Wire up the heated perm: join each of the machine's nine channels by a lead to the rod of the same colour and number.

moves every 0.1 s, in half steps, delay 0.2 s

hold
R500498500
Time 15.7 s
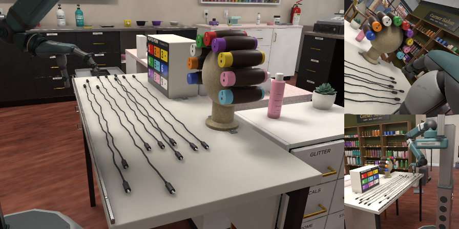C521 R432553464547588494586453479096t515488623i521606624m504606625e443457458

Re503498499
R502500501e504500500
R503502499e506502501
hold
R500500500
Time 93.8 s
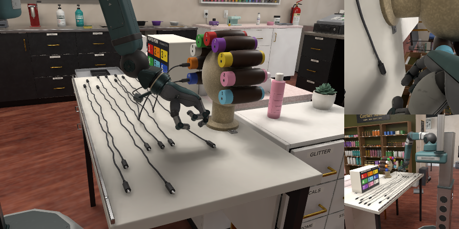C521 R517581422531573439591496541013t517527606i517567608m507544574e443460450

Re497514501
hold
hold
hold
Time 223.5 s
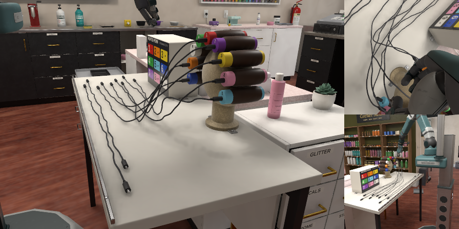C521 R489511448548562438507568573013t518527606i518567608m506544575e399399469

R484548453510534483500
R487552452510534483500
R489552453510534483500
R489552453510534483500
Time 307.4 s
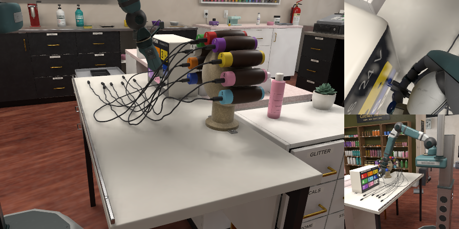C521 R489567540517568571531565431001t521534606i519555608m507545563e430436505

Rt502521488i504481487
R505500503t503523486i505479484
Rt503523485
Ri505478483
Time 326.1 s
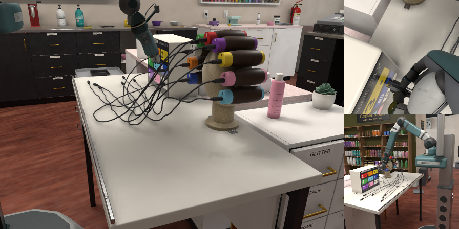C521 R487553539522565572530566431001t519534606i519555608m507546562e423424502

hold
R502500501499502502500m500500501
R505500503497502505500
R507500503497502505500
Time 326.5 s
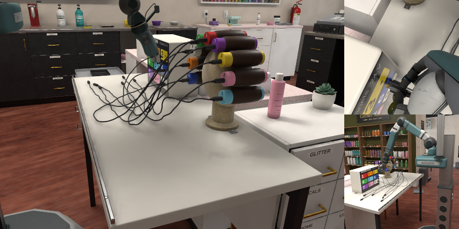C521 R487553539522566572529566431002t519534606i519555609m507546561e423424502

R509500504
R509500504
R509500504500500500500
R509500504
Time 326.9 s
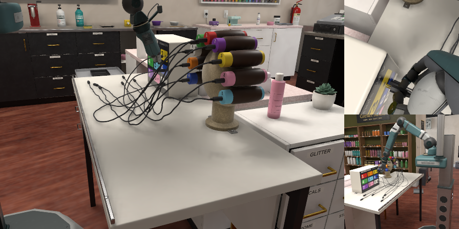C521 R489553540521567572527566430002t519534606i519555609m507546562e424425503

R509500504499500502500
R509500504t500512493i503485490m500499501
Rt501514491i504483488
R507498503t502517490i504480486
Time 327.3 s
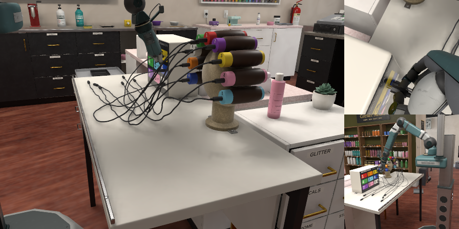C521 R489553540520567571526566430001t518534606i519555609m507546562e424426503

Rt503519488i505479484
Rt504522485i506476481
R505498504498502504500
R503498504498504508500
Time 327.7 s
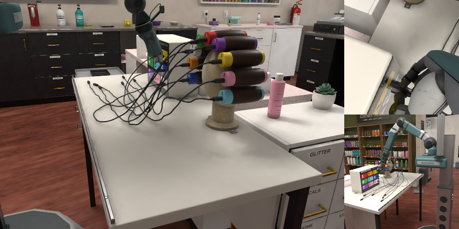C521 R490553540520567571526566430001t517534606i519555608m507545562e424426503

R503498504498506510500
R503498504498506510500
hold
hold
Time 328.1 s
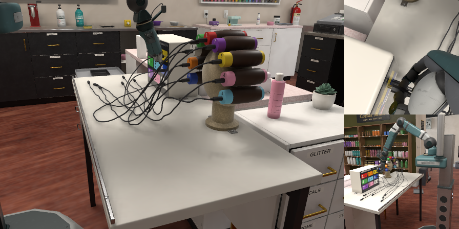C521 R489552541519569570520567428000t518535606i519555608m507545562e424426503

R505500503
R509500504
R511500505
R511500505
hold
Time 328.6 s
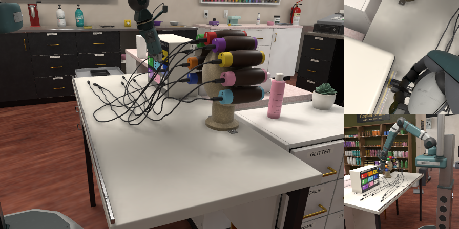C521 R490553541518570569518567428000t518535606i519555608m507545562e425426503

hold
R511498505500498500500
R514498507498496499500
R514498507498494499500
R515498509
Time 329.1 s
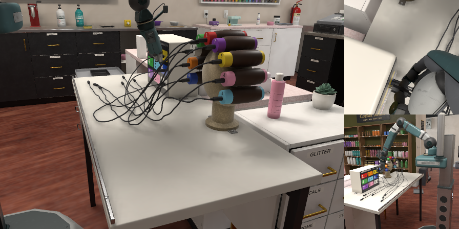C521 R490552541518570569519567428000t518535606i519555608m507545562e425426503

R517498510
R519498511500498500500
R520498509
R522498510
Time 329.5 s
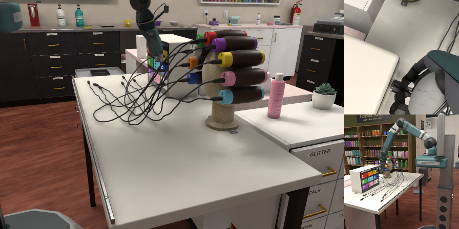C521 R490553541516571569520566428000t517535605i519555608m507545562e425427503

R515498509
hold
hold
R508500506
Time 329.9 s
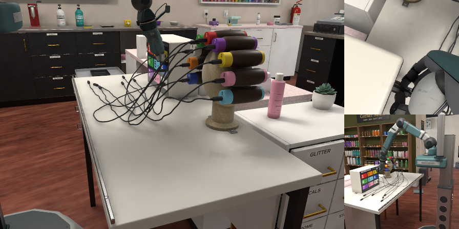C521 R491552541516571569520566428000t517535605i519555608m507545562e425427503

R504500502t503516490i505481487
R502500501t501506497i502492496
Rt499499500i500501500
Rt500496501i500502500
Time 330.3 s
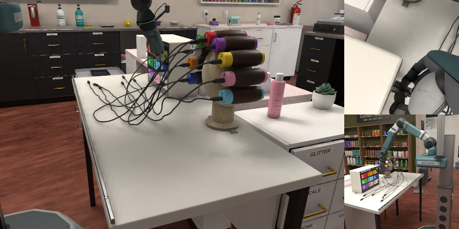C521 R491552541516570569521566428000t518535606i519556609m507545562e425427503

Rt499495500i499504499
Rt500491501i499509499m500499505
Ri499509499m500499506
Rt500499500i499505499m500501507
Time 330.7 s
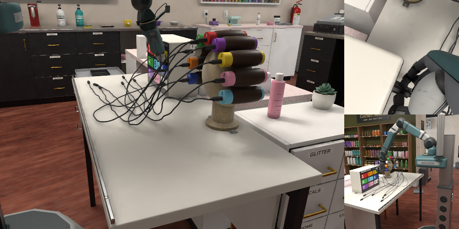C521 R492553541516570569521566428008t517529606i518561608m507544563e425427503

Ri499500500m500500506
R501494494500502500500i500499500m500500505
R499488488i500499500m500499504
R495478482500502500500
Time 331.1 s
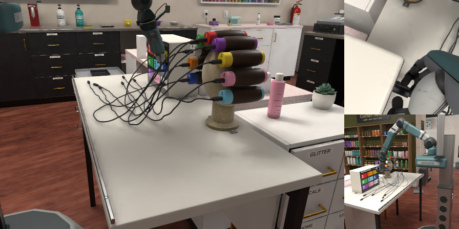C521 R492552541517570569520566428012t517528606i517566608m507544572e425427503

R489472477500504500500t501501500
R472458469
R454448465
R434444462500496496500
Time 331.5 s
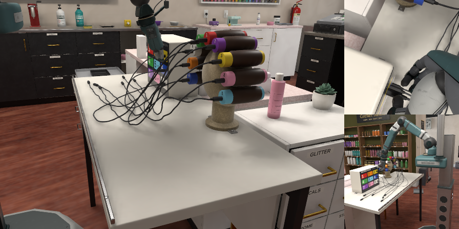C521 R489546536518570569519566427011t518529606i517565608m507543574e422421500

R419452464500488491500t500498500i500502500
R422470477500480487500
R433490493500472482500
R448508513499468479500
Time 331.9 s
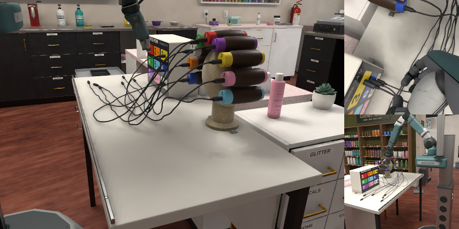C521 R472536530517569570531564430013t518527606i517567608m507543574e410409495

R458518529499468479500
R464524538498468481500
R468528545498466481500
R469530547499466479500
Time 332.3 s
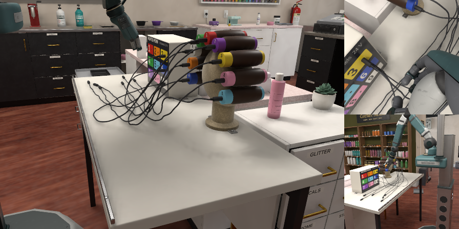C521 R464540535510568572555557439013t518527606i517567608m507543574e408408497

R470530550499468479500
R468530549499468479500
R468528549499468479500
R468528549499468479500
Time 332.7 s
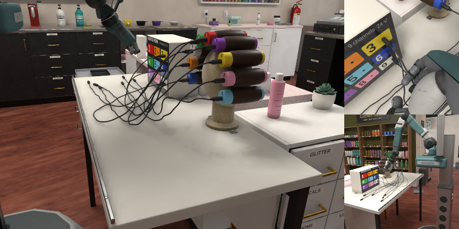C521 R458546545503569573576546454013t518527606i517567608m507543574e411413504

R470530550499468479500
R469530552499468478500
R469530552499470478500
R468530549499470478500
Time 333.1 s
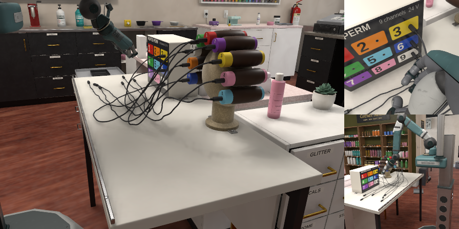C521 R452552554497570572589535470013t518527606i517567608m507543574e414421513

R468530549499470478500
R467530551500470476500
R467532551500470476500
R467540551500470476500
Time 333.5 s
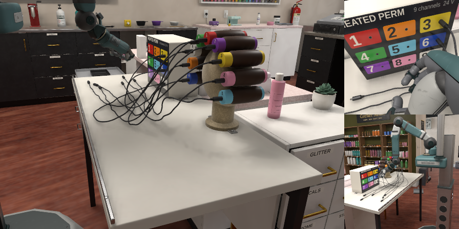C521 R445559565494571570598517492013t518527606i517567608m507543574e415430522

R470552550500472476500
R473570545499476478500
R477582535500482482500
R485580522501488489500
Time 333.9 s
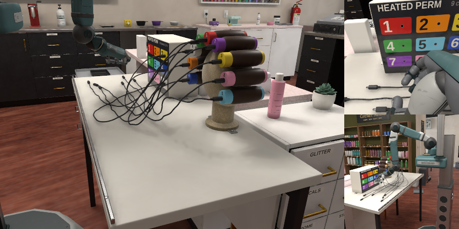C521 R440569574493573568600502509013t518527606i517567608m507543574e415444532

R490570511501494494500
R496552503
R500538500
R501520498
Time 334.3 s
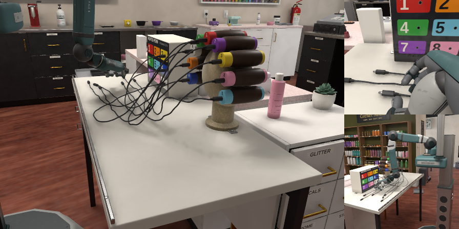C521 R438583577493573567599496515013t518527606i517567608m507543574e416460538

hold
hold
hold
R506504511
R512508526500498500500
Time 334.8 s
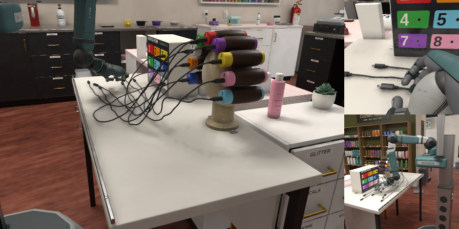C521 R438586577493573568599496515013t518527606i517567608m507543574e417463538

R519512540
R523516546500498500500
R519524535500498500500
R512532521
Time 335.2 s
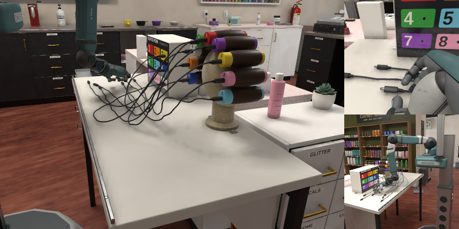C521 R441588583492573567599496516013t518527606i517567608m507543574e416465539

R507528510
R503520504
R501510498m499500501
R501508498t499500500
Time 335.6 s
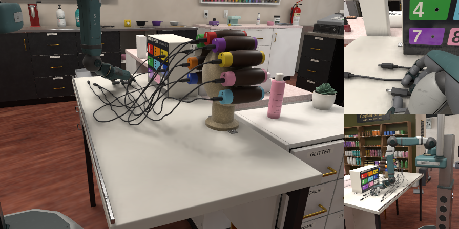C521 R443593587491573567599496517013t518527606i517567608m507543573e416470540

Rt499505500i500495500
Rm500500501
Ri500495500
Ri501495500
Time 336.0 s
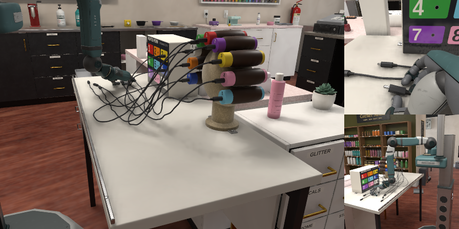C521 R443594587492573567599496517011t519529606i517566608m506543574e416471540

Ri501495500
Rt499498501i501495500
Rt498496500i500494499
hold
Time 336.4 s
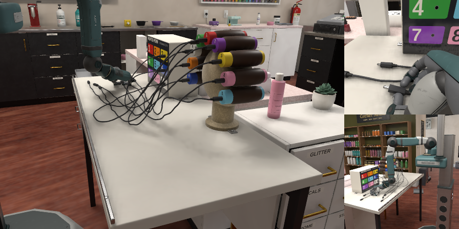C521 R443594587492573568599496517005t519532606i518561608m506543573e416471540

Ri500494499
Rt499498501i501495500
Ri500499500
Rt500509497i502491494m500501499
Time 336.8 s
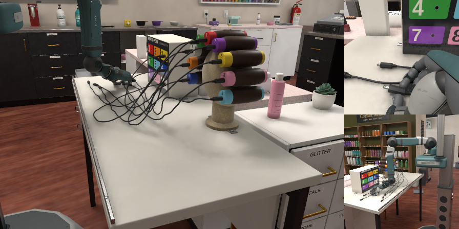C521 R444594587492573568599496517006t518529605i518558608m506543573e416471539

Rt501518492i504483488m500500497
Rt502524487i505478483m500500497
Rt502523487i505479485m500500497
Rt502523486i505478485m500500497
